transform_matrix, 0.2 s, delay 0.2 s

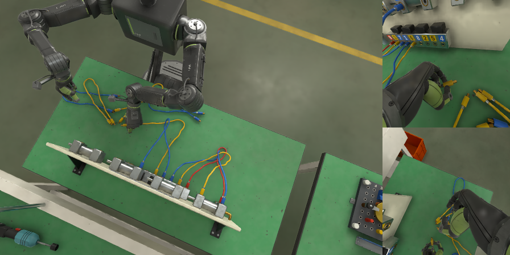R 514 -154 1082, 33 52 -79, -3 -83 -56, 14, tips 17 26 106, 17 67 108, 7 43 74, -10 40 66, -22 39 59. L 497 43 891, 22 -35 -91, -80 -60 4, 1, tips 19 -35 106, 19 -57 107, 6 -44 68, -10 -40 60, -21 -40 54. Base. Camera 653 462 2110, -22 -9 -97, -39 92 0
right matrix: 0.943 -0.030 0.331 0.514 -0.208 -0.830 0.517 -0.154 0.259 -0.556 -0.790 1.082; gripper: 0.014; thumb: 0.017 0.026 0.106; index: 0.017 0.067 0.108; middle: 0.007 0.043 0.074; ring: -0.010 0.040 0.066; little: -0.022 0.039 0.059
left matrix: 0.554 -0.803 0.220 0.497 -0.721 -0.595 -0.354 0.043 0.416 0.038 -0.909 0.891; gripper: 0.001; thumb: 0.019 -0.035 0.106; index: 0.019 -0.057 0.107; middle: 0.006 -0.044 0.068; ring: -0.010 -0.040 0.060; little: -0.021 -0.040 0.054
base: 0.000 0.000 0.000

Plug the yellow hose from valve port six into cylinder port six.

right matrix: 0.943 -0.030 0.331 0.514 -0.208 -0.830 0.518 -0.154 0.259 -0.557 -0.789 1.082; ring: -0.010 0.040 0.067; little: -0.021 0.040 0.059
left matrix: 0.733 -0.651 0.197 0.471 -0.556 -0.741 -0.377 0.076 0.391 0.167 -0.905 0.975; gripper: 0.000; thumb: 0.019 -0.051 0.096; index: 0.022 -0.041 0.097; middle: 0.006 -0.044 0.063; ring: -0.010 -0.041 0.057; little: -0.021 -0.041 0.052
